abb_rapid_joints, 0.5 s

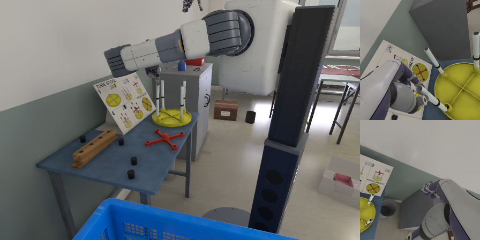R joints 120 55 -77 91 -94 98 -144, 544 -307 1373, 0 0 -100, 100 0 0, 96, tips 15 -12 123, 21 106 124, 4 106 125, -13 107 122, -28 104 102. L joints 74 18 -80 87 58 -58 37, 599 -65 996, -5 -10 -99, -81 58 -2, 4, tips 14 -33 125, 16 -59 126, 6 -45 66, -10 -42 58, -22 -41 53. Torso joints 760. Base. Camera -217 753 1273, 57 -71 -41, -78 -63 1
T_ROB_R: MoveAbsJ [120.4,54.7,-76.7,91.2,-93.7,98.0,-144.2], vmax, fine, tool0;
T_ROB_R: g_MoveTo 96.0;
T_ROB_R: Set_thumb [14.9,-12.0,123.1];
T_ROB_R: Set_index [21.1,105.7,124.2];
T_ROB_R: Set_middle [4.0,106.3,125.3];
T_ROB_R: Set_ring [-12.5,106.7,121.6];
T_ROB_R: Set_little [-28.1,104.4,102.2];
T_ROB_L: MoveAbsJ [73.7,18.4,-80.1,86.7,57.7,-58.2,37.4], vmax, fine, tool0;
T_ROB_L: g_MoveTo 3.8;
T_ROB_L: Set_thumb [14.5,-32.9,124.7];
T_ROB_L: Set_index [15.6,-58.8,126.4];
T_ROB_L: Set_middle [6.1,-44.6,65.7];
T_ROB_L: Set_ring [-9.6,-41.6,58.4];
T_ROB_L: Set_little [-21.6,-40.8,53.0];
Set_torso [760.1];
Set_base [0.0,0.0,0.0];

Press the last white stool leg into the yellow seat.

T_ROB_R: MoveAbsJ [120.4,54.7,-76.7,91.2,-93.7,98.0,-144.1], vmax, fine, tool0;
T_ROB_L: MoveAbsJ [73.8,16.8,-80.1,86.1,57.0,-58.7,38.4], vmax, fine, tool0;
T_ROB_L: g_MoveTo 0.0;
T_ROB_L: Set_thumb [15.1,-42.0,122.2];
T_ROB_L: Set_index [17.3,-50.0,123.9];
T_ROB_L: Set_middle [6.0,-44.4,65.9];
T_ROB_L: Set_ring [-9.8,-41.1,58.9];
T_ROB_L: Set_little [-21.3,-40.8,52.9];
Set_base [-0.2,-0.1,0.0];
